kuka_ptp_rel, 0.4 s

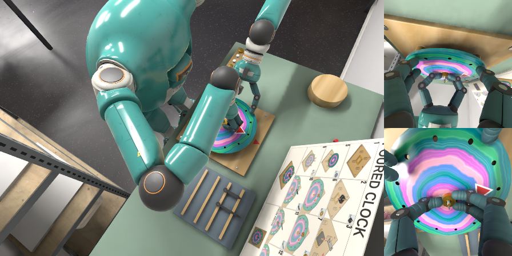R joints 109 63 -69 132 -83 90 -74, 368 -113 893, 2 0 -100, 98 -22 2, 15, tips 0 -17 128, 12 14 130, -12 15 130. L joints 104 62 -71 129 -86 48 90, 375 -35 910, -4 -64 -77, 100 0 -5, 110, tips 0 64 145, 12 -63 146, -12 -62 147. Torso joints 389. Base. Camera 489 -436 1594, -27 33 -90, 88 46 -10

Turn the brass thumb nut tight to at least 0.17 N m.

R: PTP_REL {A1 1.35, A2 0.50, A3 -1.50, A4 0.42, A5 0.07, A6 -1.35, A7 47.82}
R: GRIP(0.3)
R: SET_index({index_x 0.0, index_y -1.6, index_z -0.6})
L: PTP_REL {A1 0.07, A2 0.04, A3 0.04, A4 0.08, A5 0.00, A6 0.03, A7 0.08}
L: GRIP(107.7)
